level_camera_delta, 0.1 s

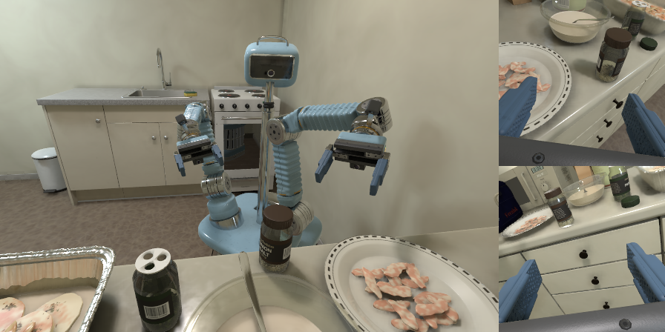R -120 278 619, 37 13 -92, -92 17 -34, 94. L 197 223 441, -51 41 -76, -81 8 58, 94. Camera 1251, 1 41 91, 100 -3 0

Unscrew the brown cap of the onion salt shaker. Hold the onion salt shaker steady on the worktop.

R538495455495496503500 L477493476501516502500
